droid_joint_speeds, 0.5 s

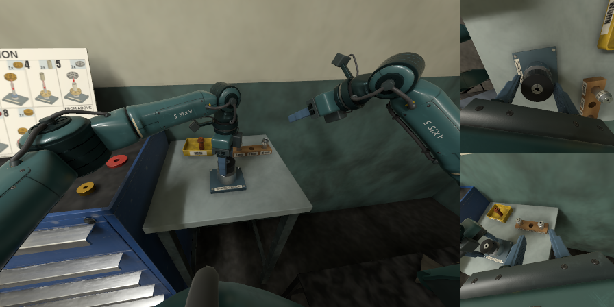R joints 59 62 -28 115 -106 78 18, 523 -274 211, 71 32 -63, 41 -91 0, 46. L joints 94 2 -85 70 -87 96 136, 489 -48 76, -1 0 -100, 93 -37 -1, 66. Torso joints 303. Base. Head -7 37. Camera 116 -11 396, 80 -10 -60, -13 -99 0

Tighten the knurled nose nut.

[0.00, 0.00, 0.00, 0.00, 0.00, 0.00, 0.00, 0.58, 0.00, 0.00, 0.00, -0.01, 0.01, 0.00, 0.41, 0.78, 0.000, 0.000, 0.000, 0.000, 0.00, 0.00]
